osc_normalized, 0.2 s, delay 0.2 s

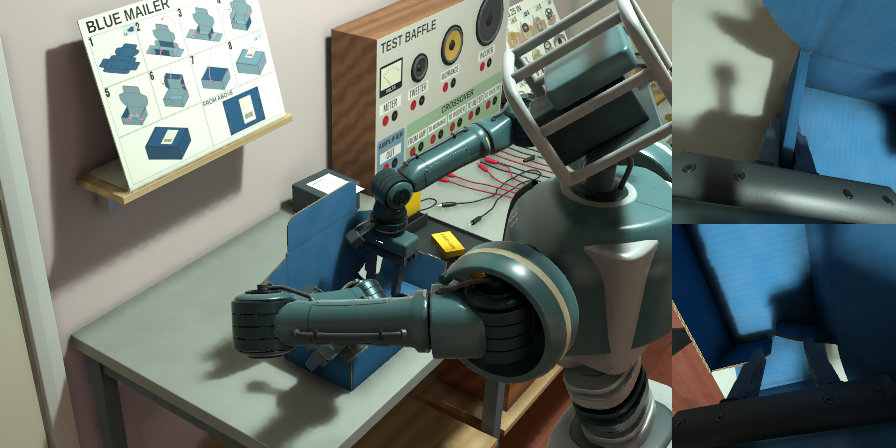R 464 -119 879, 6 1 -100, 100 1 6, 49. L 457 98 828, 55 0 -84, -1 -100 -1, 11. Base. Camera -376 1104 1858, 53 -68 -50, -79 -61 -1

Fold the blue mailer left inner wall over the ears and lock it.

[0.000, 0.000, 0.000, 0.000, 0.000, 0.000, 0.09, 0.001, 0.005, -0.045, 0.000, 0.000, 0.000, 0.80, 0.000, 0.000, 0.000]
